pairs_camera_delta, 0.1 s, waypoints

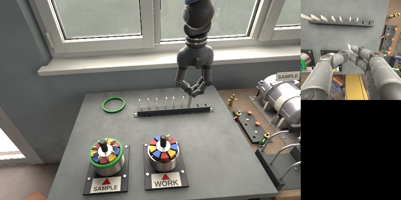R 151 -35 634, 10 73 68, 99 -11 -3, 0, tips 0 -6 175, 15 7 177, -15 3 175. Base. Camera 593, -4 -77 -63

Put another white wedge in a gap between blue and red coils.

position x=-29 y=+34 z=-39 rotation rx=-0.9 ry=-14.2 rz=-14.2 grip=+1 thumb thumb_x=+0 thumb_y=+19 thumb_z=-10 index index_x=+0 index_y=-18 index_z=-8 middle middle_x=+0 middle_y=-12 middle_z=-6 | base forward=+0 left=+0 turn_left=+0.0
